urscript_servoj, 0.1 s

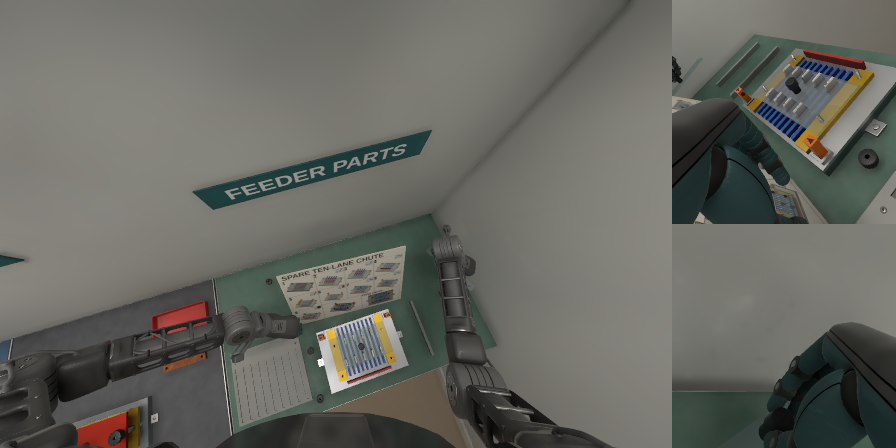R joints -1 7 5 79 151 88 -75, 385 -441 115, 0 0 -100, -30 -95 0, 13, tips 15 32 124, 24 60 126, 5 60 125, -10 41 57. L joints 16 61 -84 114 55 -25 -44, 172 150 140, 1 0 -100, 5 100 0, 18, tips 15 -24 124, 15 -70 126, 7 -44 74, -10 -40 66. Torso joints 734. Base. Head 0 69. Camera 216 0 993, 36 0 -93, 0 -100 0
servoj([-0.0157, 0.1306, 0.0899, 1.3830, 2.6391, 1.5326, -1.3048]) # right
rq_move(219) # right
set_thumb([0.015, 0.032, 0.124]) # right
set_index([0.024, 0.060, 0.126]) # right
set_middle([0.005, 0.060, 0.125]) # right
set_ring([-0.010, 0.041, 0.057]) # right
servoj([0.2767, 1.0574, -1.4655, 1.9877, 0.9608, -0.4327, -0.7724]) # left
rq_move(208) # left
set_thumb([0.015, -0.024, 0.124]) # left
set_index([0.015, -0.070, 0.126]) # left
set_middle([0.007, -0.044, 0.074]) # left
set_ring([-0.010, -0.040, 0.066]) # left
set_torso([0.734])
set_base([0.000, 0.000, 0.0000])
set_head([0.0004, 1.2005])

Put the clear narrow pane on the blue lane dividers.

servoj([-0.0444, 0.1316, 0.0825, 1.4164, 2.6402, 1.5273, -1.3191]) # right
rq_move(255) # right
set_thumb([0.017, 0.049, 0.118]) # right
set_index([0.022, 0.050, 0.122]) # right
set_middle([0.005, 0.053, 0.122]) # right
set_ring([-0.010, 0.042, 0.056]) # right
servoj([0.2751, 1.0580, -1.4656, 1.9882, 0.9592, -0.4322, -0.7715]) # left
rq_move(207) # left
set_middle([0.006, -0.044, 0.074]) # left
set_ring([-0.010, -0.041, 0.065]) # left
set_base([0.000, 0.000, -0.0001])
set_head([0.0016, 1.1975])
